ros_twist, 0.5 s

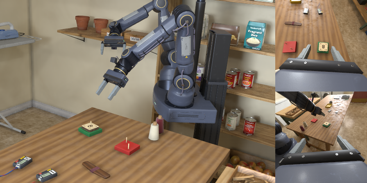R 430 -24 288, 6 89 -46, 99 -9 -5, 110. L 468 375 180, 52 48 -70, 68 -73 0, 71. Camera 468 1885 738, -10 -94 -33, -99 8 7

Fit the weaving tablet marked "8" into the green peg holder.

right_twist: {linear: {x: 0.000, y: 0.000, z: 0.000}, angular: {x: 0.00, y: 0.00, z: 0.00}}
right_gripper: {position: 0.110}
left_twist: {linear: {x: -0.008, y: -0.002, z: 0.010}, angular: {x: 0.00, y: 0.00, z: 0.00}}
left_gripper: {position: 0.071}
